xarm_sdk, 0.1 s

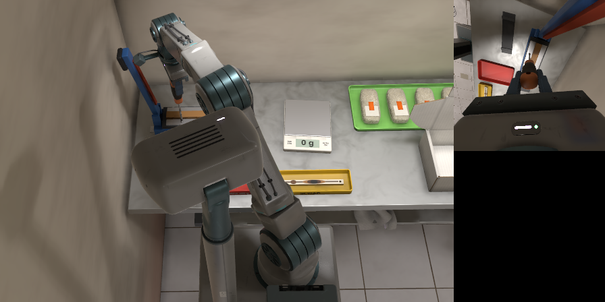R 550 287 1100, 1 0 -100, 92 38 1, 31. Base. Camera -448 110 2315, 54 2 -84, 0 -100 -3
arm.set_servo_cartesian([550.1, 287.3, 1100.2, 179.5, 0.2, 112.4])
arm.set_gripper_position(239)
base.move(0.0, 0.0, 0.0)

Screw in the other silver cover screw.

arm.set_servo_cartesian([549.4, 289.1, 1093.1, 179.8, -0.7, 80.8])
arm.set_gripper_position(167)
